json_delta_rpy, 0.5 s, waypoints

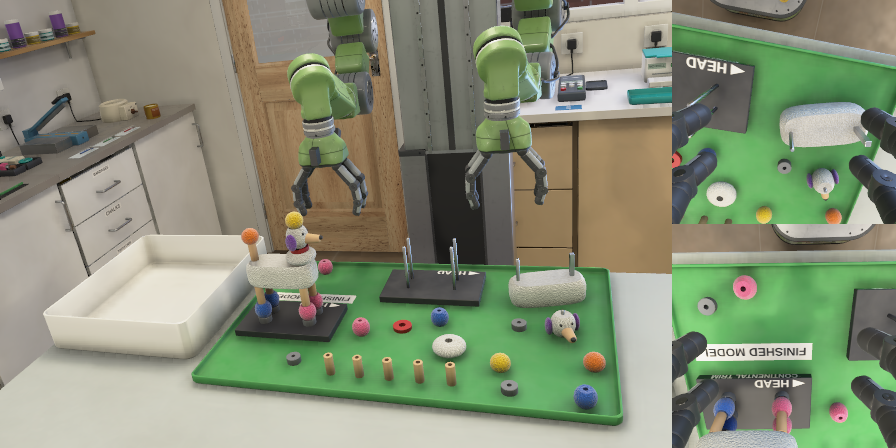R 365 -173 179, 0 0 -100, 0 100 0, 98, tips 18 -58 147, 18 56 147, -18 56 147, -18 -56 147. L 360 164 191, 0 0 -100, -14 99 0, 97, tips 18 58 147, 18 -56 147, -18 -56 147, -18 56 147. Base. Camera 1462 265 647, -85 -34 -40, -31 94 -15

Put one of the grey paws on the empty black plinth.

{"right": {"position": {"x": 37.2, "y": -22.5, "z": -22.6}, "rotation": {"roll": -0.1, "pitch": -0.2, "yaw": 0.0}, "grip": 0.52, "thumb": {"thumb_x": 0.0, "thumb_y": 13.6, "thumb_z": 0.0}, "index": {"index_x": 0.0, "index_y": -20.8, "index_z": 0.0}, "middle": {"middle_x": 0.0, "middle_y": -20.8, "middle_z": 0.0}, "ring": {"ring_x": 0.0, "ring_y": 20.8, "ring_z": 0.0}}, "left": {"position": {"x": 31.1, "y": 5.6, "z": -7.3}, "rotation": {"roll": -0.1, "pitch": -0.1, "yaw": 8.5}, "grip": 0.51, "thumb": {"thumb_x": 0.0, "thumb_y": -14.1, "thumb_z": 0.0}, "index": {"index_x": 0.0, "index_y": 21.8, "index_z": 0.0}, "middle": {"middle_x": 0.0, "middle_y": 21.8, "middle_z": 0.0}, "ring": {"ring_x": 0.0, "ring_y": -21.8, "ring_z": 0.0}}, "base": {"forward": -0.5, "left": 0.3, "turn_left": 0.0}}
